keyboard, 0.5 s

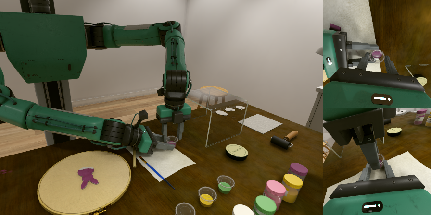R 44 407 610, 88 37 31, 32 1 -95, 38. L 56 381 615, 1 100 0, 95 -1 32, 47. Camera 422, 2 40 92, 100 -5 0

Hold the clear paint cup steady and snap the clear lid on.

R> x2 L> f9 x9
